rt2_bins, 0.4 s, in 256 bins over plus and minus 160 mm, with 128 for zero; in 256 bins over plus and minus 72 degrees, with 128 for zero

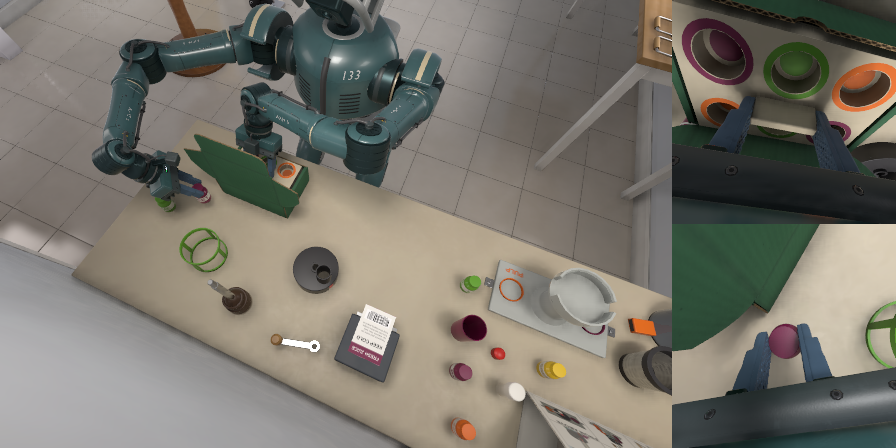R 468 -237 879, -34 36 -87, 75 67 -1, 28. L 346 -111 875, 33 -1 -94, 0 100 -1, 58. Base. Camera 723 274 1612, -38 -15 -91, -40 92 1

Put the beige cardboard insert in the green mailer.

0 128 128 128 128 128 128 200 129 128 100 128 128 128 134 128 128 128
